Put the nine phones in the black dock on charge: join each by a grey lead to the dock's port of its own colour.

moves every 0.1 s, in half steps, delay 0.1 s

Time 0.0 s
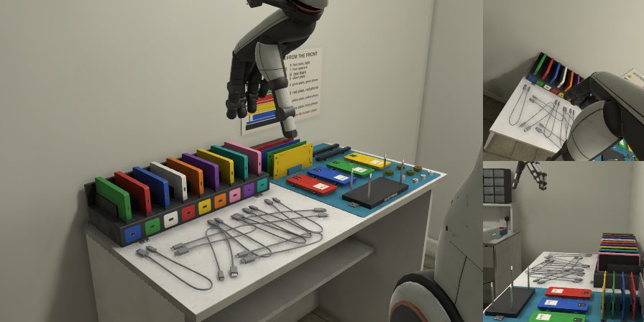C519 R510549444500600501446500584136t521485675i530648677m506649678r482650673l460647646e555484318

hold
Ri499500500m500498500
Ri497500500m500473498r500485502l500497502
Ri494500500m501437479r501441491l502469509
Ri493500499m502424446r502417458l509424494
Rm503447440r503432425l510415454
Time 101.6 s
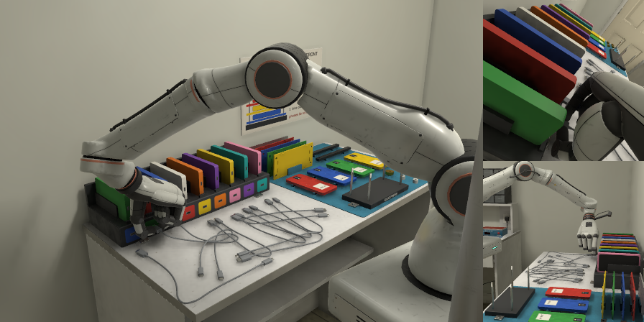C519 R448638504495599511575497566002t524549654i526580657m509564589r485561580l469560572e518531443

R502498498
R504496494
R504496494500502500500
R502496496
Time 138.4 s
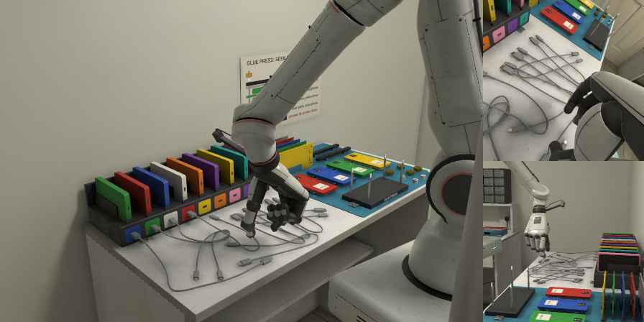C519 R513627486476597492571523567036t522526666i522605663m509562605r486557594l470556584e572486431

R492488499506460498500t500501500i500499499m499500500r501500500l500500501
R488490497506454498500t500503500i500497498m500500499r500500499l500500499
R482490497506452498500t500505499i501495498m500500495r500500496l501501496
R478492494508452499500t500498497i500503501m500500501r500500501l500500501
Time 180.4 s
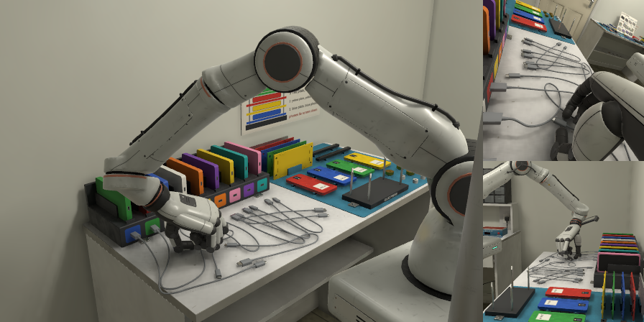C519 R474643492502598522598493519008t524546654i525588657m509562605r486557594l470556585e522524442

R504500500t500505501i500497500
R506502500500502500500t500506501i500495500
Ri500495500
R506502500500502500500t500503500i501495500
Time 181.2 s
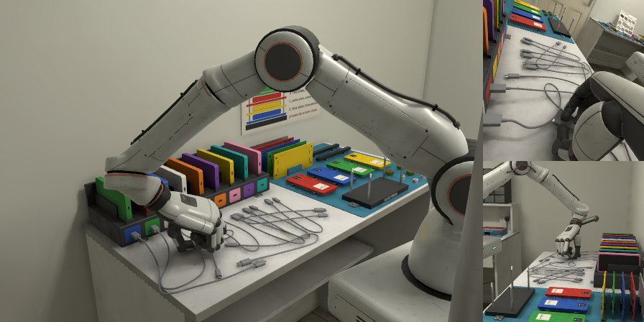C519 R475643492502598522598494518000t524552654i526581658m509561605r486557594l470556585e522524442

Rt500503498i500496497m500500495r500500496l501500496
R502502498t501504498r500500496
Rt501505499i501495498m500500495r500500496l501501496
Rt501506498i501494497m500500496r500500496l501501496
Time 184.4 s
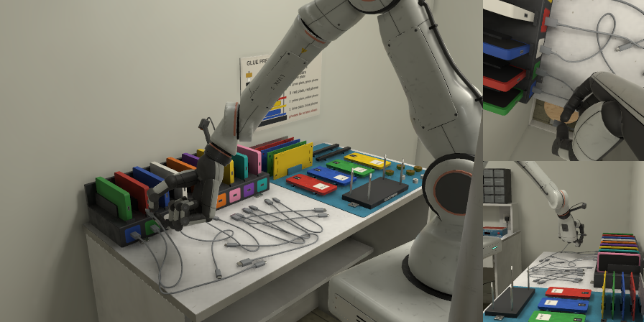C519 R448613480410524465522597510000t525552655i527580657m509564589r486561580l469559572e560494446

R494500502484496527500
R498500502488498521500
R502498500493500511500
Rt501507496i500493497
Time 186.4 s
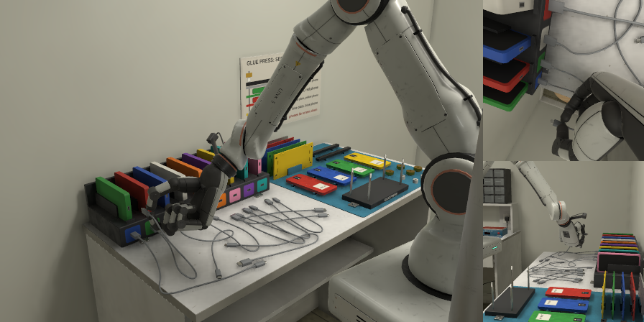C519 R447613480408505462505600499000t525552654i526580657m509564591r486561581l469558573e556499454

hold
hold
hold
hold
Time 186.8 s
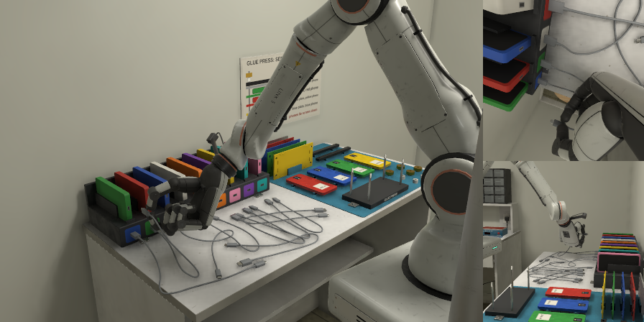C519 R447613480408505462505600499000t525552654i526580657m509564591r486561581l469558573e556499454

hold
hold
hold
hold
R502490500504498494500
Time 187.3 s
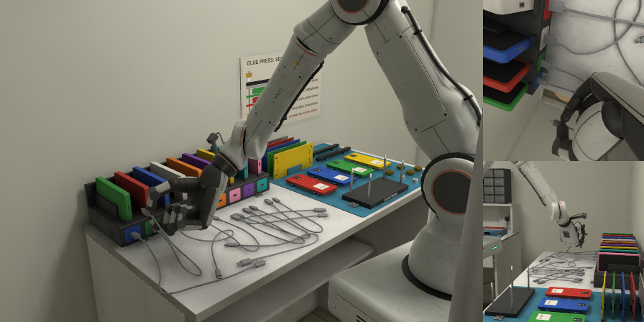C519 R447613480408505462505600499000t525552654i526580657m509564591r486561581l469558573e556499454

R502480500511496487500
R500472502518494479500i501496498
R498470502522494476500t501505498i501495497l500501500
R494468505524496476500t501506497i501494497m500500499r500500499
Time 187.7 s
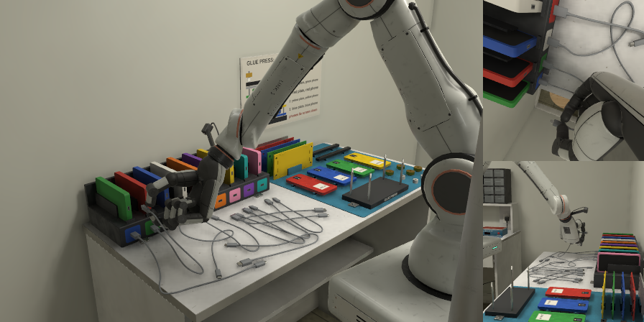C519 R447610480410516460514599507000t525552654i526580657m509564591r486561581l469558573e559496450

R491470509526498474500t501507497i501493497l500501499
R487472511526498476500i501493496
R485474511526498476500t501508496i501492496m500500499r499501499
R485478513528498476500
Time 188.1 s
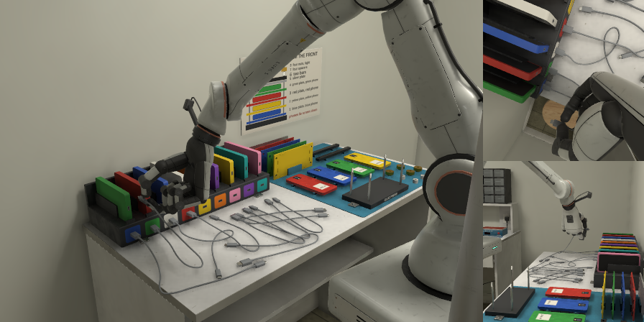C519 R445605482416539463531592525000t525552654i526580657m509564590r486561580l469559573e561493443

R483482515528500476500
R481484516526500474500
R481486516526500474500
R480490518526502474500
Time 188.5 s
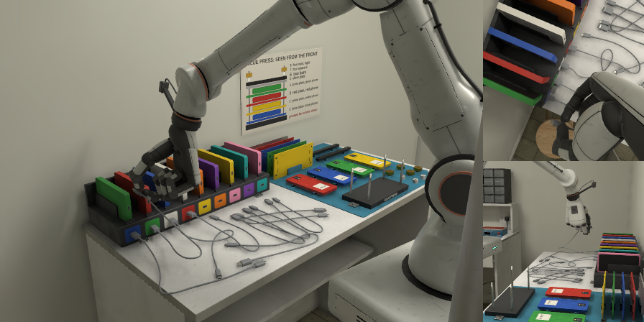C519 R442603486425560472546578542000t525552654i526580657m509564589r485561580l468560572e557493440

R481492516526502474500
R479492516526502474500
R479496516524504474500
R480498518524504474500
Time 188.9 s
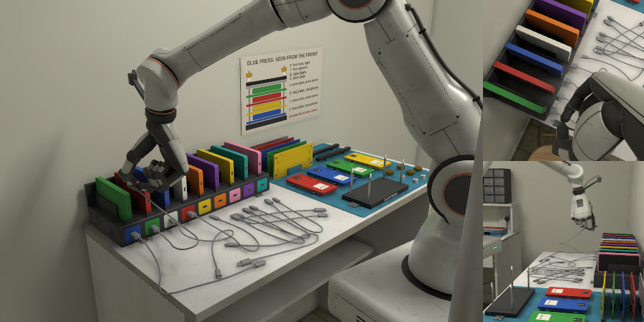C519 R438602491438577485560558555000t525552654i526580657m509564589r485561580l468560572e549497439

R480498518526502474500
R479500516526502474500
R479502516524504474500
R480504518524504474500
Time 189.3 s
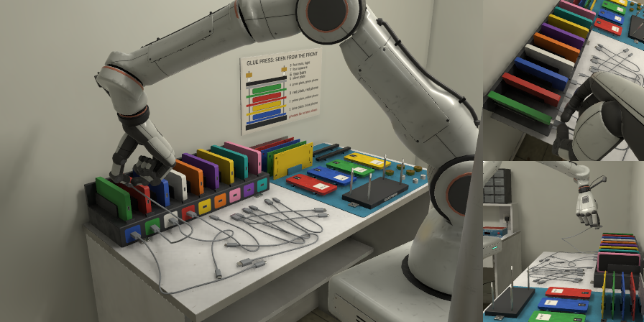C519 R434602496455589501570534562000t525552654i526580657m509564589r485561580l468560572e537506439

R480504518524502472500
R481506516524502472500
R481508515524502474500
R487508511522502480500
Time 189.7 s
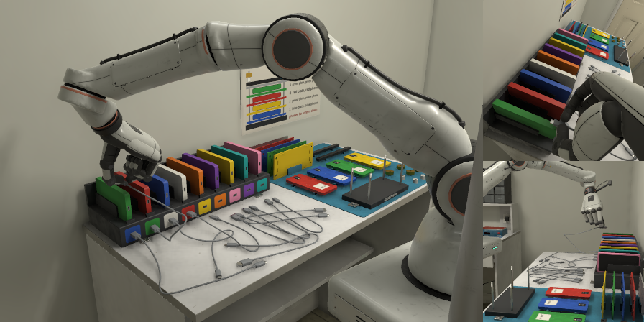C519 R430603501474595518576508565000t525552654i526580657m509564589r485561580l468560572e523521438

R491508507515502485500
R498502504509500493500
R502502502504500496500
hold
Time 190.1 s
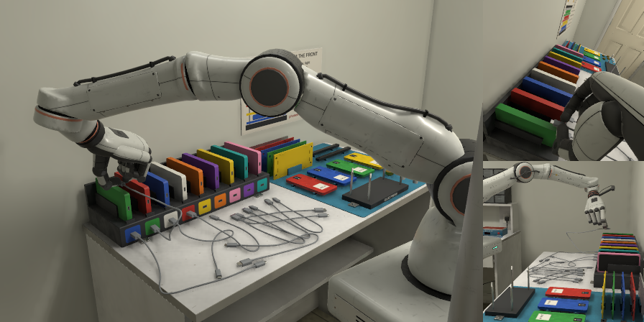C519 R429605504486595528576492564000t525552654i526580657m509564589r485561580l468560572e516533437

R502500498
R500500498
R496508506498500500500
R493518511496500498500
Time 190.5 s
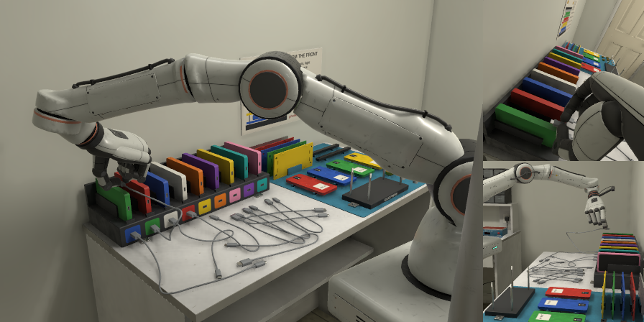C519 R428605504486595529576491564000t525552654i526580657m509564589r485561580l468560572e515534437

R493520513
R495514508t501507497i501493496
R500508504t501505498i501495498r500500499
R502506500t501504498i501496498r501500500
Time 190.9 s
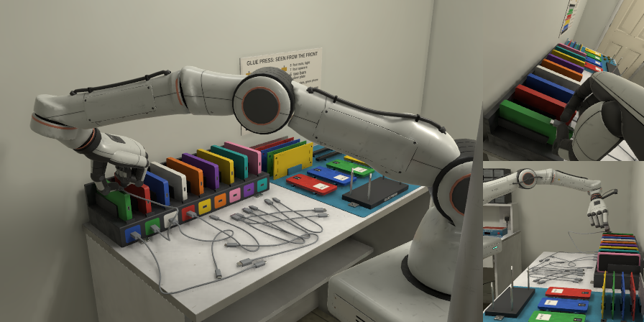C519 R427609506488595528576491564000t525552654i526580657m509564589r485561580l468560572e513541439

R504508500m500500501r500500501l501499501
R504510498i501495497
R504510500t501506498r499500500l501500500
R502510500t501507497i501494497m500500499r500500499
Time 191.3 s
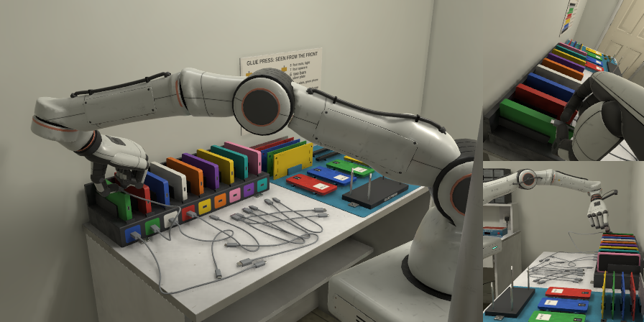C519 R426610506487595528576491564000t525552654i526580657m509564590r486561581l469559573e512541439

hold
R504506498t500509496i501493497
hold
hold
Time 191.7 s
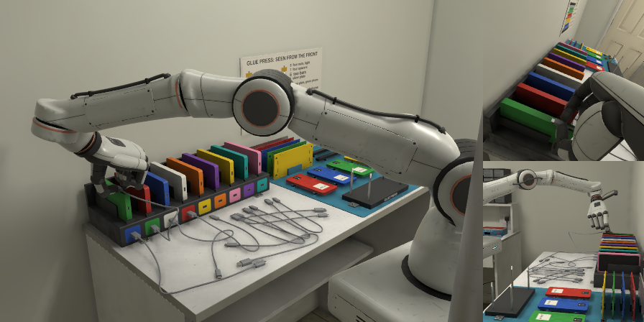C519 R426610506487595528576491564000t525552654i526579656m509564589r486561580l469559573e512541439

hold
hold
hold
hold
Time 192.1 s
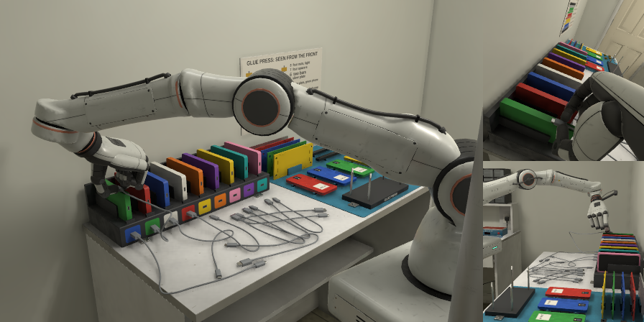C519 R426610506487595528576491564000t525552654i526579656m509564589r486561580l469559572e512541439

hold
hold
hold
hold
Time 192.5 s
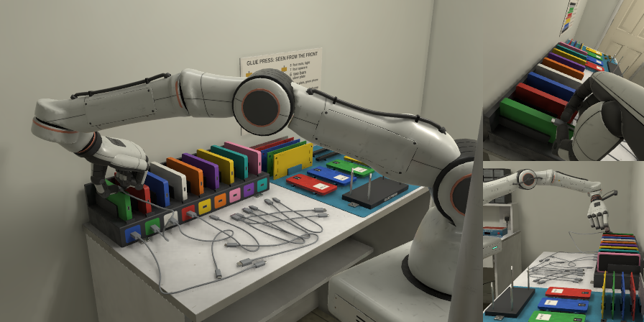C519 R426610506487595528576491564000t525552654i526579656m509564589r486561580l469559572e512541439

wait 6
R504504500
R506502500
hold
R506504500
R506506500
R506508500
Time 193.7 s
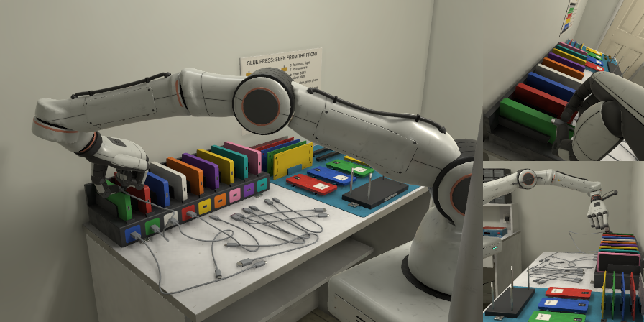C519 R427610506487595528576491564000t525552654i526579656m509564589r486561580l469559572e513541439

hold
hold
R504502500
R504498500
R504496500
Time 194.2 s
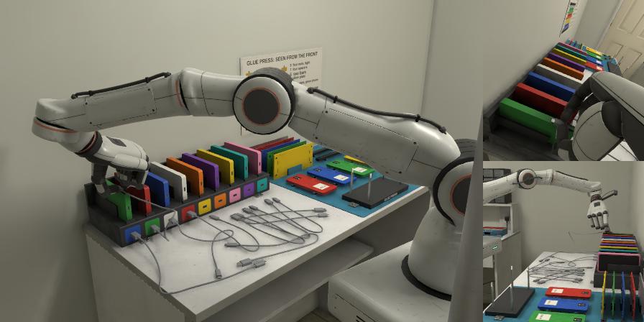C519 R427610506487595528576491564000t525552654i526579656m509564589r486561580l469559572e513541439

R506496500
R504500500
R504504500t501507496i500496499r500501499
R504508500t501506497i500497500
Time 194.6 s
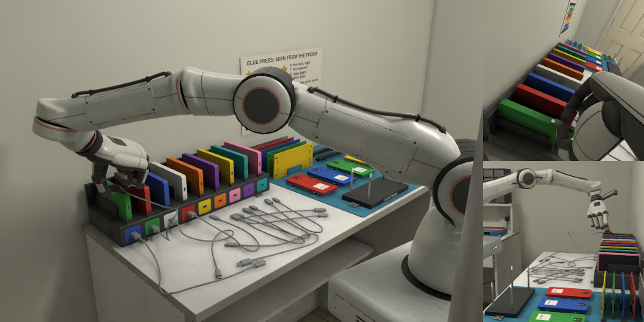C519 R427610506488595528576491564000t524552654i526579656m509564589r486561580l469559572e513540439

R504510500t501507496i500496499
Rt501508496i501495498
Rt501509496i501494498
Rt501510496i501493498
Rt501509496
R502498500500500500500
hold
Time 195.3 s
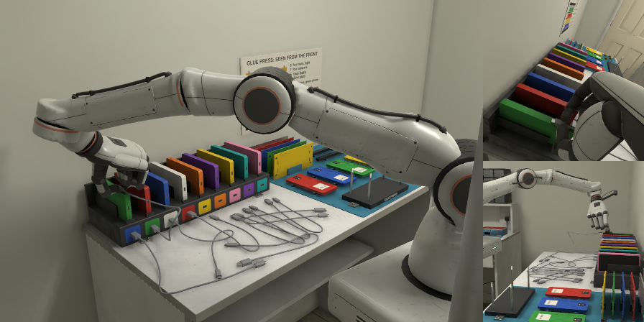C519 R427610506487595528576491564000t525552654i526580656m509564589r486562580l469559572e513540439

hold
hold
hold
R504498498
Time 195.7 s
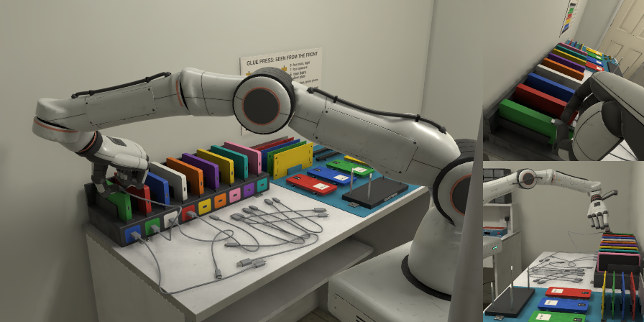C519 R427610507487595528576491564000t524552654i526579657m509564589r486562580l469559572e513541439

hold
R502498500
hold
Rt501508496i501495498
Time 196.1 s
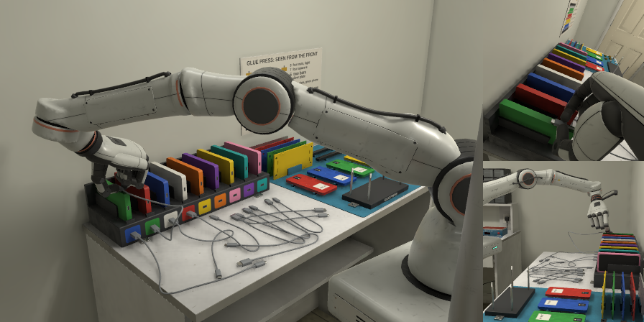C519 R427610506487595528576491564000t524552654i526579657m509564589r486562580l469559572e513541439

R504504498t500503499i500498500
R506510498t500499500i500501500
R506510498t500498500
Rt500498500i500502500
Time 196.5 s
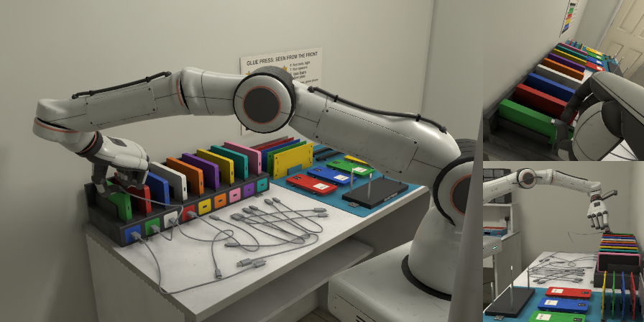C519 R427610506487595528576491564000t525551654i526580656m509564589r486562580l469559572e513540439

hold
hold
R502506498i499503503r501500500l499500500
hold
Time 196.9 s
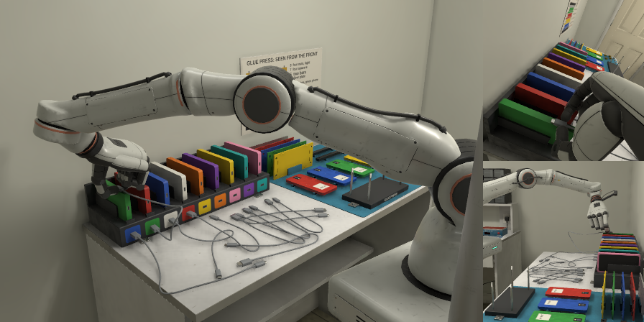C519 R427611507487595528576491564001t524549654i526580655m509564589r486562580l469559572e513540439

Ri499504503
Ri499504504r499500500l501500500
R504508498
hold
Ri498505504
R506506500t500501500
R508506501
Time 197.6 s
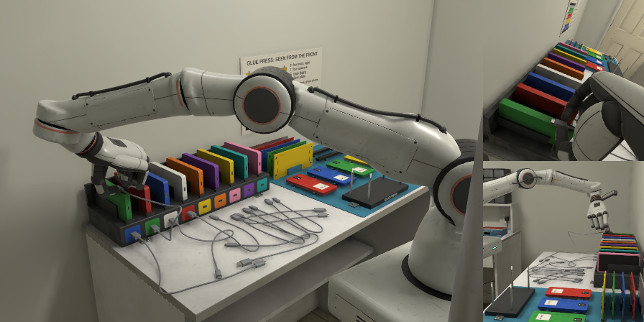C519 R427610506487595528576491564002t524549654i526580655m509564589r486561580l468559572e513540439

R508506503i498505505
R508506503i498506505
Ri499503501m500500501l501500501
Ri501498497
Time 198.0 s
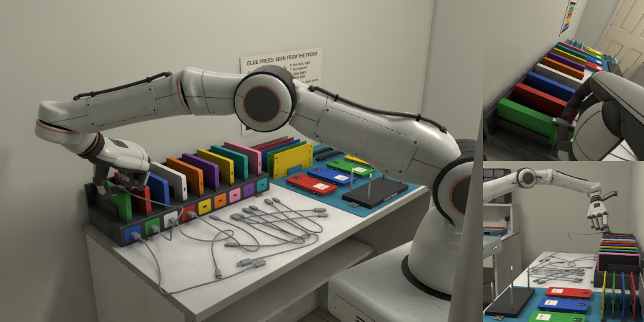C519 R428612507488595528576491564004t524549654i525585660m509564589r486561580l468559572e513540440

Ri501497497
hold
Ri500498499
hold
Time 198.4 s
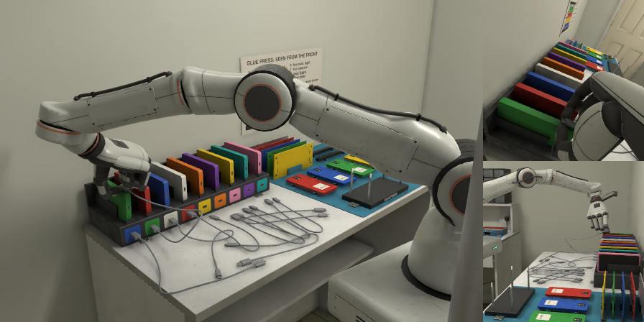C519 R428611507487595528576491564003t524549655i525583657m509564590r486561580l469559573e513539440

Rt500501499
hold
hold
hold
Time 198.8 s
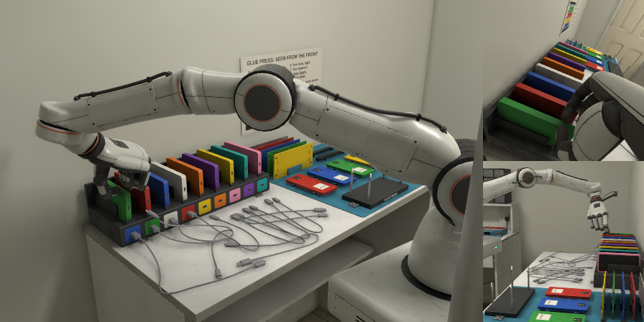C519 R428611507487595528576491564002t524550654i526582657m509564590r486561580l469559573e513539440

hold
hold
hold
hold
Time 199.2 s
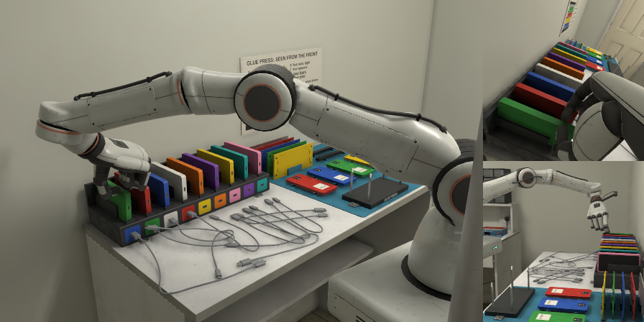C519 R428611507487595528576491564002t524550654i526582657m509564590r486561580l469559573e513539440

hold
hold
hold
R502494498t501498500i500502500
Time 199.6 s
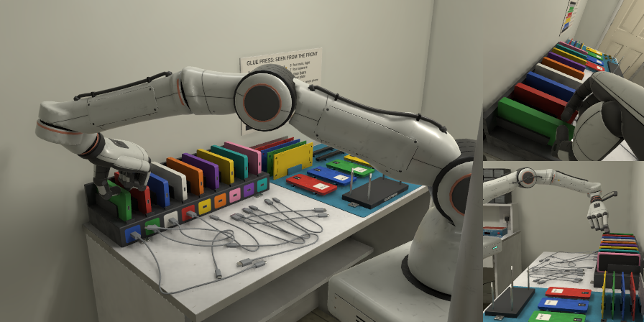C519 R428611507487595528576491564002t524550654i526582657m509564590r486561580l469559573e513539440

R500488496t500492501i499508500m500499505r500499502l500499502
R502476494t500490501i499510500m500499508r500497508l501496505
R509468491m500500508r500498505l500498504
R524472478498498498500t500498500m500500508r500496506l501498508
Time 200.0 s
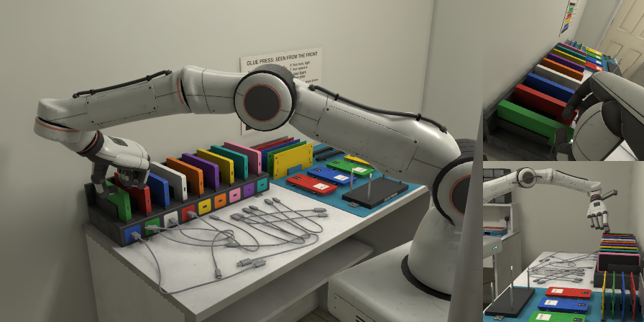C519 R427609506487595528576491564012t524543655i525589657m509562595r486560583l469557575e513539439

R539484467498498494500m499499507r500497505
R555500464501494492500m499499505l501499505
R565518467505488490500r500500503l501500502
R570536480507484491500m500500502r500501502
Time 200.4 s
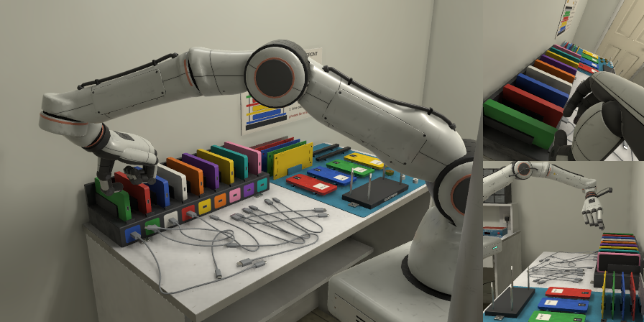C519 R435606501490596527574489566015t524541655i525592657m509562604r486556591l469555583e519527436

R567548491507482493500r500501502l500500501
R558562503504478498500r500501502
R545566510504476502500
R529558508504478502500
